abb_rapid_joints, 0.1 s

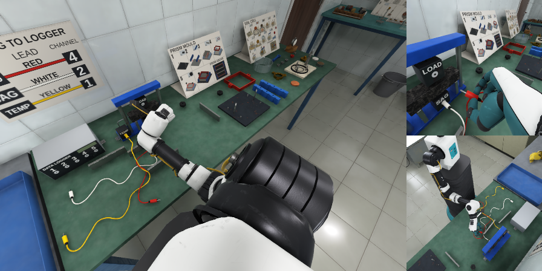R joints 12 11 93 -32 -69 97, 534 -405 137, 57 -4 -82, 10 -99 13, 0, tips 18 36 105, 18 58 107, 7 45 63, -10 43 56, -22 42 51. Torso joints 426. Base. Head -55 51. Camera 37 -66 703, 36 -51 -78, -82 -57 0
MoveAbsJ [12.3,11.1,92.7,-31.6,-69.4,96.8], vmax, fine, tool0;
g_MoveTo 0.0;
Set_thumb [18.1,36.4,105.2];
Set_index [18.4,57.9,106.7];
Set_middle [6.6,44.7,62.7];
Set_ring [-10.0,43.3,55.6];
Set_little [-21.8,41.8,51.0];
Set_torso [425.8];
Set_base [0.0,0.0,0.0];
Set_head [-54.9,51.1];

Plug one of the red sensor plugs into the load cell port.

MoveAbsJ [17.2,6.3,85.9,-42.2,-72.9,105.1], vmax, fine, tool0;
Set_thumb [18.1,40.4,104.2];
Set_index [19.4,51.9,102.7];
Set_middle [6.6,45.7,61.7];
Set_ring [-10.1,43.6,55.3];
Set_little [-21.1,41.1,51.2];
Set_base [0.1,0.1,0.0];
Set_head [-54.8,51.1];
